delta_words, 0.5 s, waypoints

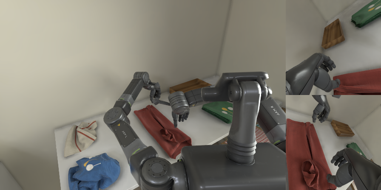R 150 567 656, 0 100 0, 35 0 94, 35, tips 15 22 124, 21 72 125, 4 72 125, -13 72 122, -27 74 109. L 53 582 907, 0 100 0, -66 0 -75, 36, tips 15 -22 124, 21 -72 125, 4 -72 125, -13 -72 122, -27 -74 109. Base. Camera 675, -2 51 86, 100 5 0

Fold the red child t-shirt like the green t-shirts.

R right 3 down 1 away 4 ccw 4 close 1t500500500i500500500m500500500r500500500l500500500 L left 7 tipnear 1 tipleft 1 open 14t500507500i500493500m500493500r500493500l500492500 B500500500
